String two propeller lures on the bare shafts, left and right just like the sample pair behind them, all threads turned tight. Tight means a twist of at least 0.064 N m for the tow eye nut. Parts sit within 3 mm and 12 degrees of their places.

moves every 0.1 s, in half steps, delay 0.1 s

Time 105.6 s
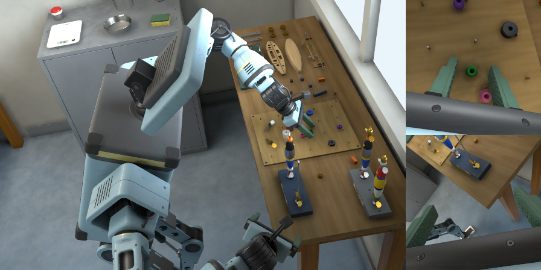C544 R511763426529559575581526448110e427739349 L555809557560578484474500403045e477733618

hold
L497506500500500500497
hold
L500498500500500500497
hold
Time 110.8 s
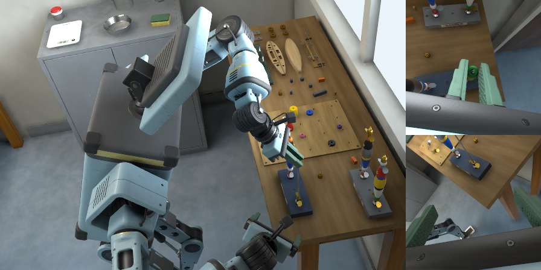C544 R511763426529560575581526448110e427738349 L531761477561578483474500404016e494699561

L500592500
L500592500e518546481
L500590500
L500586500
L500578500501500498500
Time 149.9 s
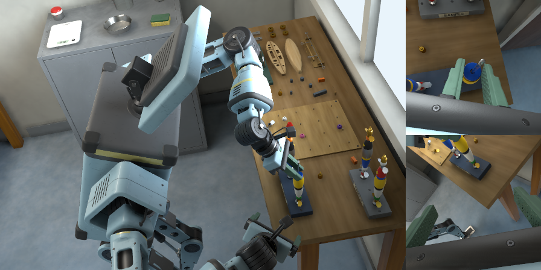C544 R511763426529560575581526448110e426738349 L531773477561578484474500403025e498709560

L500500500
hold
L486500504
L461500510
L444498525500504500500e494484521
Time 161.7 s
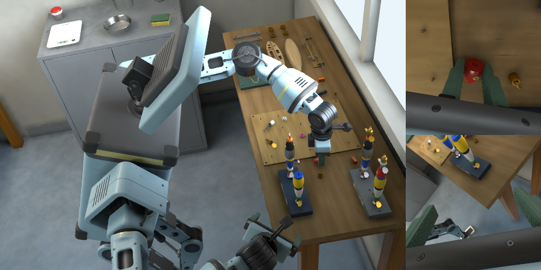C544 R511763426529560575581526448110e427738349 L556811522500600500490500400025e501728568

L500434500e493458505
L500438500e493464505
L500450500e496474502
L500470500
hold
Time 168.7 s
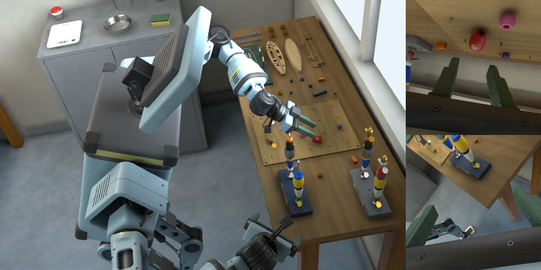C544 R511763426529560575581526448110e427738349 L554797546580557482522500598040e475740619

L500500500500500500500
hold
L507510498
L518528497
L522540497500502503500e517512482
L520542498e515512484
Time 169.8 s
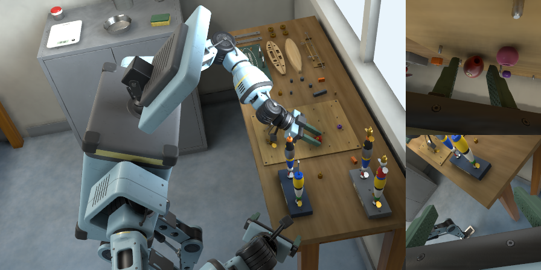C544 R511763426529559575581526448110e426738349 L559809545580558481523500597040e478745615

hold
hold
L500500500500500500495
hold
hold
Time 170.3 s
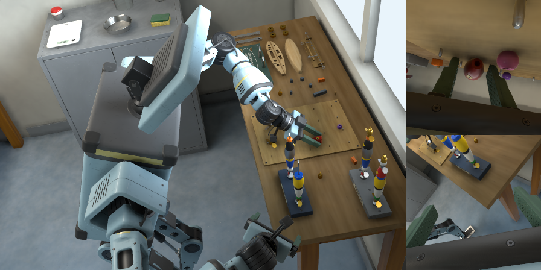C544 R511763426529560575581526448110e427738349 L559809545580558481523500597035e478746615

L500500500500500500495
hold
L500500500500500500495
hold
L500500500500500500495
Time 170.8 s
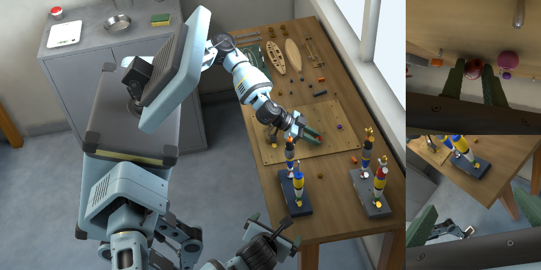C544 R511763426529560575581526448110e426738349 L559809545580558481523500597026e478746615

hold
hold
L500488500
L500468500
L500448500
L498434499
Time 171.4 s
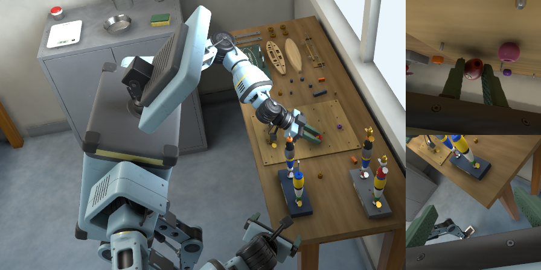C544 R511763426529560575581526448110e427738349 L559806545580558481523500597025e478744615

L498424496
L497418495
L495426496
L497440498
L500462497489492501500
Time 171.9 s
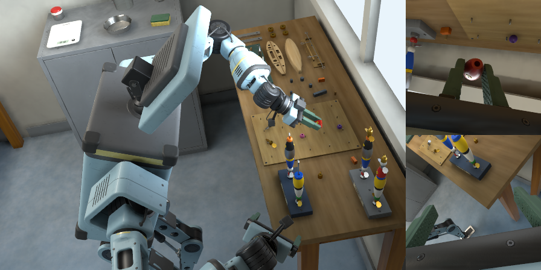C544 R511763426529559575581526448110e426738349 L558786544580558481523500597025e476734618

L501484498472480506500
L500498500451464510500e498516503
L500500500433450513500
L500502500421444516500
L500500500418442516500
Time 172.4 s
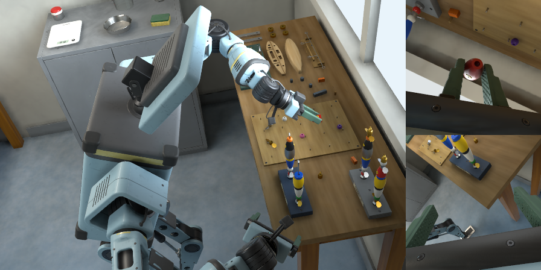C544 R511763426529560575581526448110e427738349 L558781543580557481498534594025e475735619

L500500500418440516500
L501500498418440516500e497530500
L501502498418440516500
L500500500417440518500
L498500499418442516500
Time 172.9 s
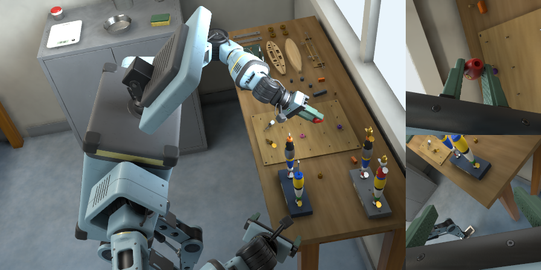C544 R511763426529560575581526448110e427738349 L558781543580557481450581532025e474745620

L500500500418440516500
L500500500417440518500
L500500500417440518500e494530495
L500502500419440518500
L501500498419442518500
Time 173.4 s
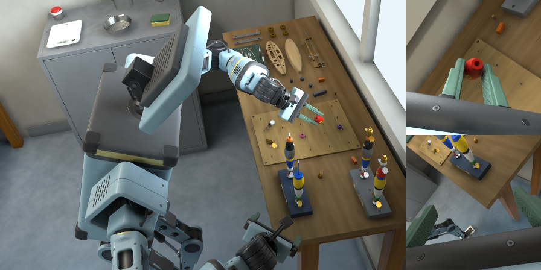C544 R511763426529560575581526448110e427738349 L558781544580557481444559442025e472755619

L500502497423446516500
L500500500436452513500
L498488499455468508500
L500466497479486504500e508490499
L494448482495494503500e523478490
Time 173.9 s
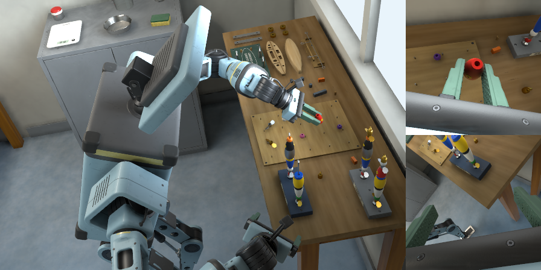C544 R511763426529560575581526448110e427738349 L558781544580557481475503403025e471763616

L485444458500494503500e539482470
L477446436502490504500e556486450
L471452424501488506500e564488433
L468450415501488506500e567484423
L468450415502488504500
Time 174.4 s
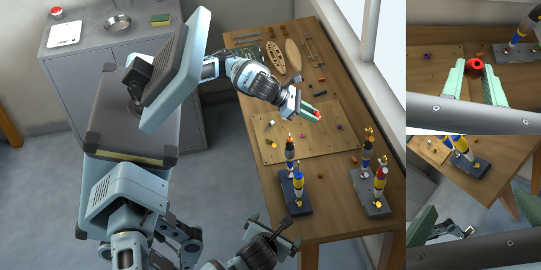C544 R511763426529560575581526448110e427738349 L553767531579560486483499401025e482759607

L468454415501488506500
L469454414501488506500
L469456414502488507500e549460401
L466462411501488506500e542436406
L464470410501488506500e534416412
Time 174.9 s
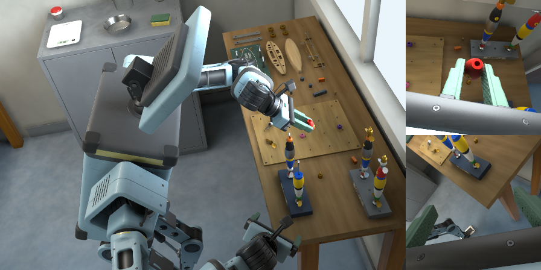C544 R511763426529560575581526448110e427738349 L544755509577564495494500400025e497751581

L464478410501488506500e524410412
L466484411499488507500e513412413
L468492415498490506500e502416417
L472498429499492504500e496432431
L480500448500494503500e493448448
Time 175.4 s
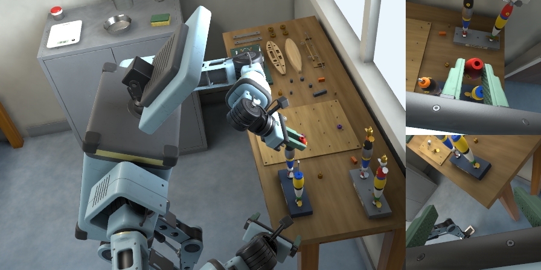C544 R511763426529560575581526448110e427738349 L534749485573568504505500400025e502729557

L488502470e494468469
L497498488
L500502500499500502500
L500500500
hold
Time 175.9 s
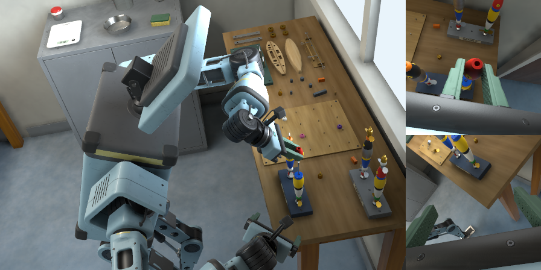C544 R511763426529560575581526448110e427738349 L531750477572569506508500400025e501721550

L500508500e500498503
L502520504e499490507
L502528507e498484509
L502528504e496480505
L499530502500492500500e497486495
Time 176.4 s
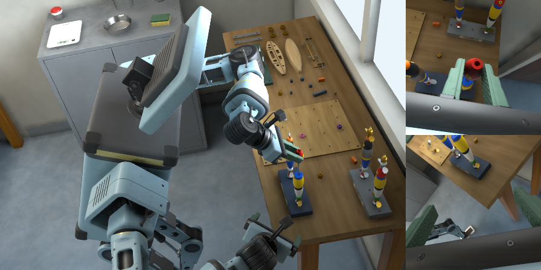C544 R511763426529560575581526448110e427738349 L531753478572569506508500400025e500719551

L499532502500482500500e496490476
L502536501500474500500e494490462
L502540501500466500500e490484451
L500540503498464499500e488486447
L500540503500464500500e487490452
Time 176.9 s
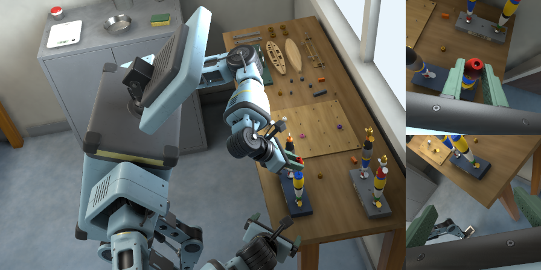C544 R511763426529560575581526448110e427738349 L531762478569570519526500404026e499716544

L500536503500472500500e490496458
L502530501500480500500
L500518500500488500500
hold
L500502500
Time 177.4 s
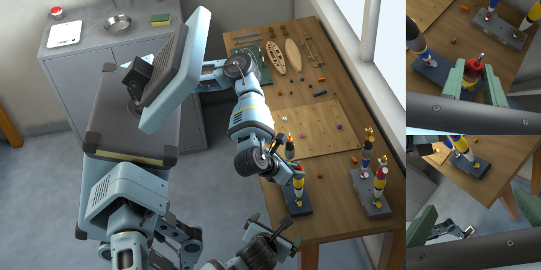C544 R511763426529559575581526448110e427738349 L531771478563569535548500412025e496716534

hold
hold
L500500500500500500510
L500500500500500500509
hold
hold
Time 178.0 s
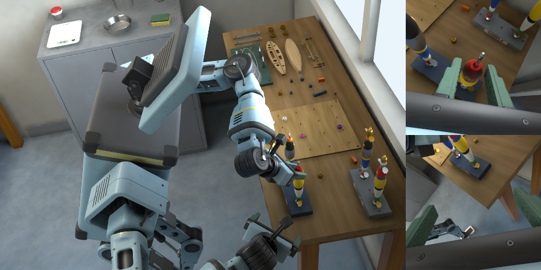C544 R511763426529560575581526448110e427738349 L531771478563569535548500412035e496716534

L489500494
L468500482e492492481
L448504489500498500500e487478477
L439510515499496502500e492474497
L446518549498492503500e497464523
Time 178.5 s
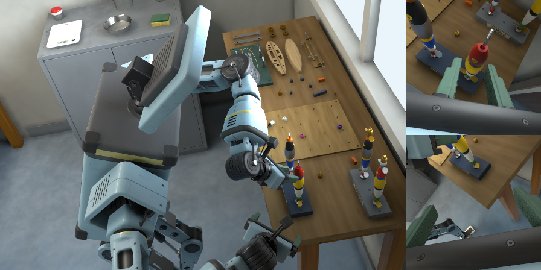C544 R511763426529559575581526448110e426738349 L523772477563569535549500413034e495714531

L464524581498490503500e504468549
Re500498500 L477524597498490503500e503464561
L480526602498488503500e503472567
L483526602499488504500e507488577
L486526601499488504500e507500577
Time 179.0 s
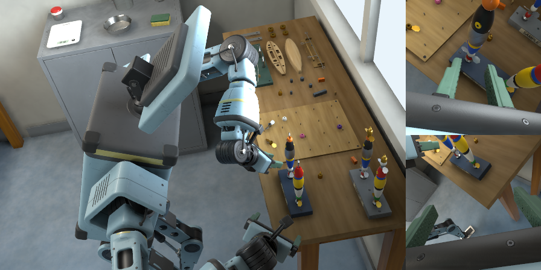C544 R511763426529559575581526448110e426738349 L515778499558572539557499418034e495705544

L489526604499488504500e505504586
L493522602498488503500e500504587
L496528602498490503500e495508586
L499526601498490503500e490510592
L500524602498488503500e487520600
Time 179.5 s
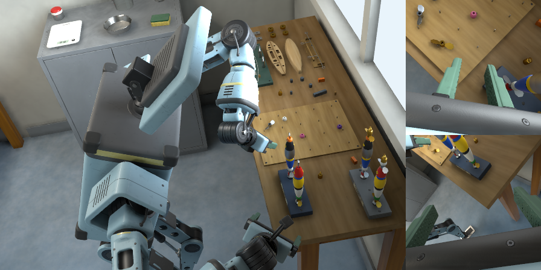C544 R511763426529559575581526448110e427738349 L513785527552574543564499423034e497706567

L499526601498488503500
L499526601498490503500
L499524601498490503500
L500524597499490504500
L500522590500490503500e456536590
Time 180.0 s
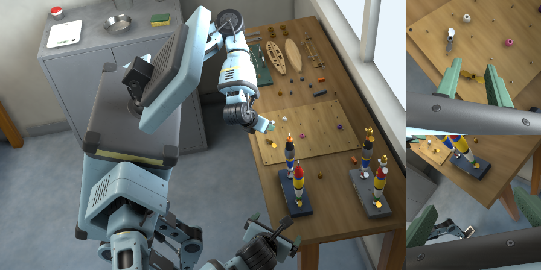C544 R511763426529559575581526448110e426738349 L514792554545577546572499430034e490711594

L500520577499492502500e456534578
L498516557499494502500e465522554
L499506533500496500500e478514531
hold
hold
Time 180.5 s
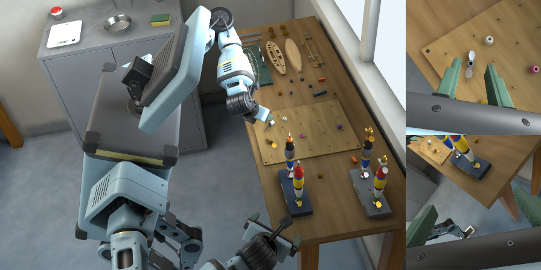C544 R511763426529559575581526448110e426738349 L514796569541578548576500435034e481718611

hold
hold
L507514508500500500495
L513532516e497532510
L516542518500500500495e496544515
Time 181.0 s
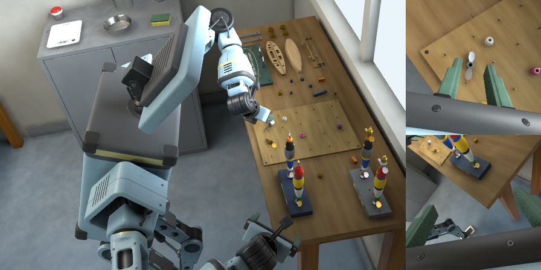C544 R511763426529559575581526448110e426738349 L515797570541578548576500435029e481719611

L513544516500500500495e497540513
L508540509500500500496e498538509
L505534504e497538510
L503528502
L500522503
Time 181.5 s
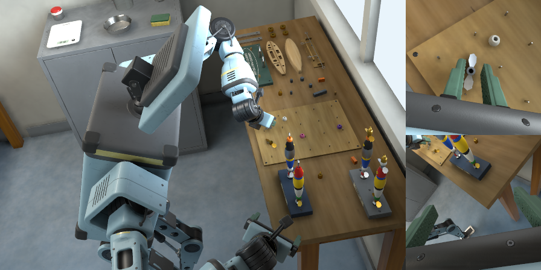C544 R511763426529560575581526448110e426738349 L517808573541578548576500435023e480730614

L500510500
hold
hold
hold
L500500500500500500496
hold
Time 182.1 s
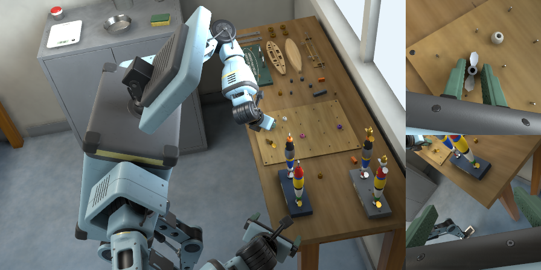C544 R511763426529560575581526448110e427738349 L518810573541578548576500435023e480732614

L500500500500500500496
hold
L500500500500500500496
hold
L500500500500500500497
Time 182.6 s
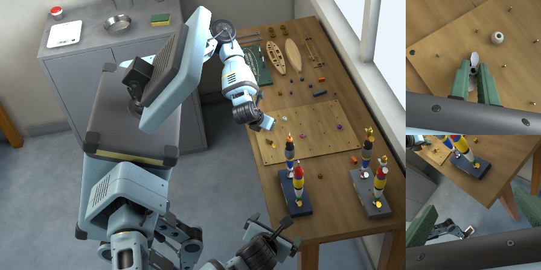C544 R511763426529560575581526448110e427738349 L518810573541578548576500435012e480732614

hold
L501486498
L501462496500500500497
L501446483500508500500
L501444457500520500500
L503444436500528500500e516464480
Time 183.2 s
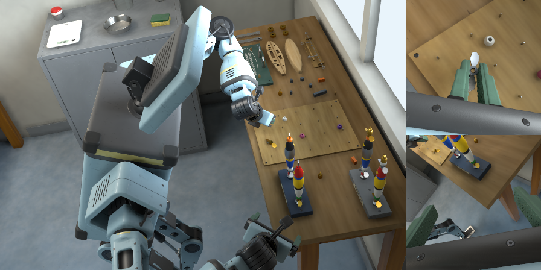C544 R511763426529560575581526448110e427738349 L518802571543578546573500432012e480729615

L503446423500534500500e522460469
L502448417500538500500e522462466
L502448414499538502500e521468463
L502448414499538502500e519468467
L501448416500538500500e517464462
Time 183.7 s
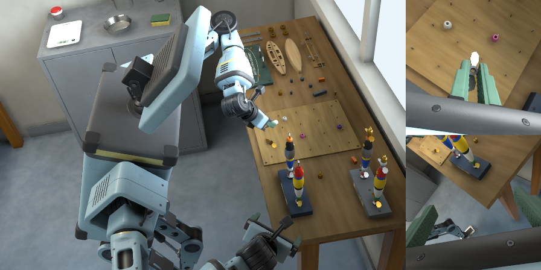C544 R511763426529560575581526448110e427738349 L517788549555578529547500412012e485720607

L501444416500536500500e516462461
L499448415500536500500e514464463
L500448413500538500500e512466466
L500446413498538499500e506464467
L499448415499538502500e506470467
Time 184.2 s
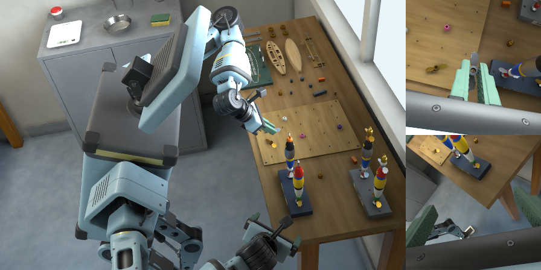C544 R511763426529559575581526448110e426738349 L517773526563578509514500401012e489710596

L498450416499538502500e503470467
L499444415498538499500
L501450416500538500500
L506452418500536500500
L514458419500536500500
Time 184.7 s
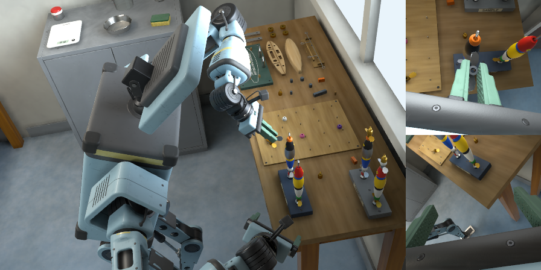C544 R511763426529560575581526448110e427738349 L516759504561578487479500402012e490702587

L524466422500538500500e510498472
L534474425498538499500e510502475
L544484432498536499500
L551490439500536500500
L549496452500530500500
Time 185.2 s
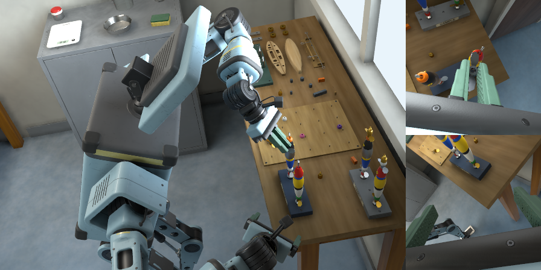C544 R511763426529560575581526448110e426738349 L524752483554578467447500415012e492702579

L539498464500522500500
L523500480500512500500
L510500490498506499500
hold
hold
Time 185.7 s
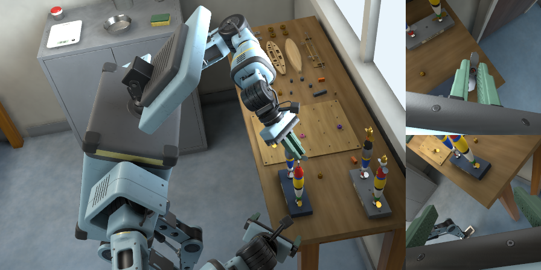C544 R511763426529560575581526448110e427738349 L531751476548578459435500424012e495706575

L498514503
L496526502
L497526500500504500500
L500518500500512500500
L500514500500522500500e500514516
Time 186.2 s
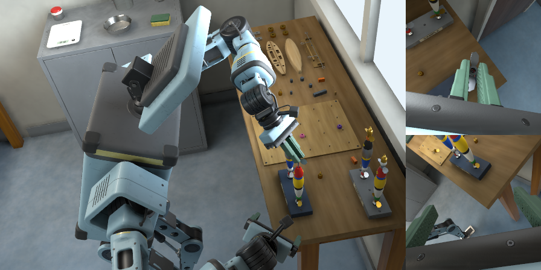C544 R511763426529560575581526448110e427738349 L530755477547577458434500425012e496709576

L500510500500532500500e498514522
L498510499502536501500
L498510499502538501500
L498512499499538502500
L500510500499538502500
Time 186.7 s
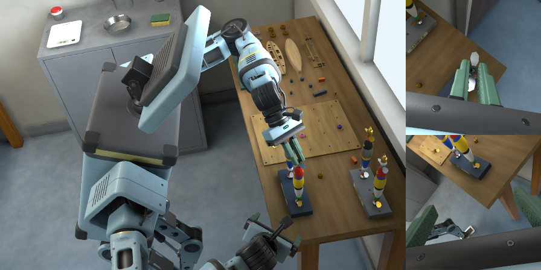C544 R511763426529560575581526448110e426738349 L530758476532578446414500449012e496714581

L497508500500538500500
L497510500500540500500
L498510499500538500500
L498510499500534500500
L498510499500526500500
